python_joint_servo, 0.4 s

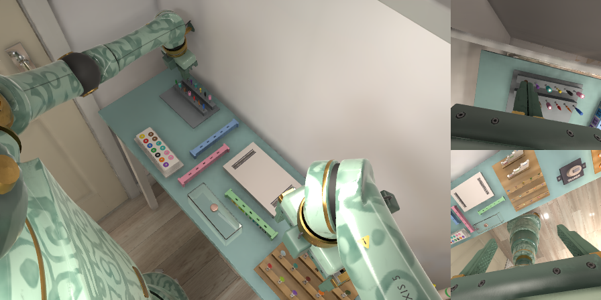R joints 113 31 -103 111 -105 98 -133, 394 -110 368, 0 0 -100, 0 -100 0, 110. L joints 37 39 -12 43 66 -86 18, 484 555 61, 15 3 -99, 24 -97 1, 0. Torso joints 439. Base. Camera 211 -182 932, 25 43 -87, 87 -48 1
right.servo_j([1.977, 0.545, -1.804, 1.944, -1.824, 1.709, -2.320])
right.gripper.move(0.110)
left.servo_j([0.650, 0.687, -0.211, 0.758, 1.156, -1.497, 0.310])
left.gripper.move(0.000)
torso.move(0.439)
base.move(0.000, 0.000, 0.000)

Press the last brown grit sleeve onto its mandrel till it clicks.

right.servo_j([1.979, 0.541, -1.803, 1.939, -1.822, 1.712, -2.322])
left.servo_j([0.656, 0.686, -0.212, 0.754, 1.156, -1.507, 0.314])
left.gripper.move(0.005)
torso.move(0.438)
